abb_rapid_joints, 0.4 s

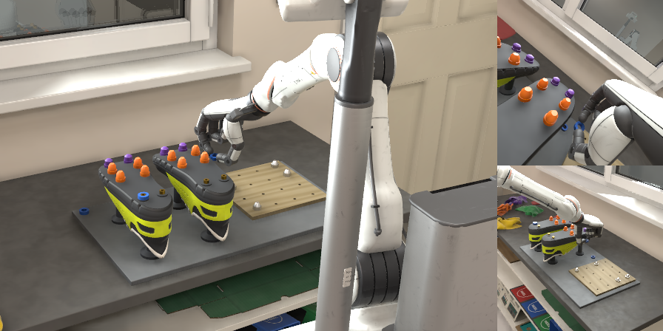R joints 9 14 106 45 32 -76, 707 4 129, 14 10 -98, 94 30 16, 6, tips 24 46 154, 25 85 157, 9 63 93, -15 59 83, -31 58 75. Torso joints 395. Base. Camera -916 758 981, 80 -42 -44, -45 -89 4
MoveAbsJ [9.5,14.1,106.4,45.5,31.7,-76.1], vmax, fine, tool0;
g_MoveTo 6.4;
Set_thumb [24.3,46.1,153.9];
Set_index [25.2,84.6,156.6];
Set_middle [9.3,62.9,92.8];
Set_ring [-14.6,59.2,83.1];
Set_little [-30.8,58.4,74.9];
Set_torso [394.7];
Set_base [0.0,0.0,0.0];

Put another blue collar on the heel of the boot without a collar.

MoveAbsJ [9.6,1.7,112.4,34.2,43.0,-72.5], vmax, fine, tool0;
g_MoveTo 0.0;
Set_thumb [25.3,48.9,153.1];
Set_index [26.2,81.5,155.4];
Set_middle [9.3,63.0,92.9];
Set_ring [-14.8,59.5,83.0];
Set_little [-29.9,57.7,75.3];
